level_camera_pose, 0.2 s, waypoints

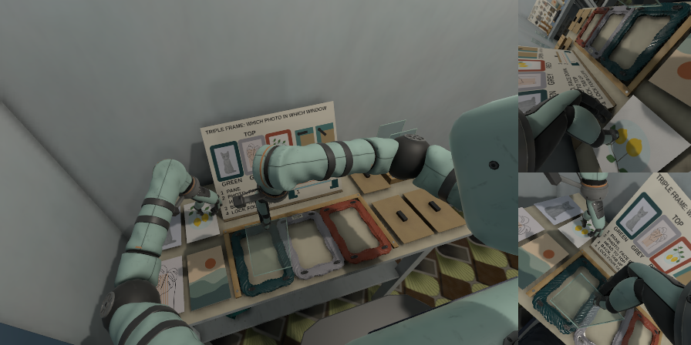R -19 491 312, 4 92 -39, -27 39 88, 0, tips 12 32 104, 16 41 105, 3 41 105. L -203 602 431, -26 97 3, -93 -24 -29, 21, tips 12 -22 104, 18 -56 106, 4 -57 105. Base. Camera 659, -5 71 70, 100 7 0
R495623328504592461473539588000t500500500i500500500m500500500 L449650358474597503407476471021t500500500i500500500m500500500 B500500500

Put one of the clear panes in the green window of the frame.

R493623327503592460473539588000t501514495i500490496m501495497 L449650358474596503407476471022
